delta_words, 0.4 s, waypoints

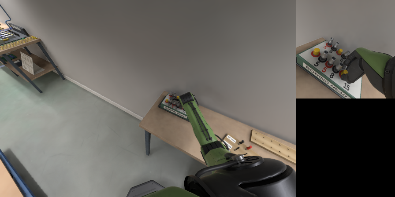R 246 672 520, 2 100 2, 44 -3 90, 16, tips 13 28 125, 23 57 124, 5 59 123, -11 43 56. Base. Head -17 49. Camera 755, 0 75 66, 100 0 0

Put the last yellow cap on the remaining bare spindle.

R up 5 away 2 tipaway 0 close 2t501503499i500502500m500502500r500500500 B500500500 E501500
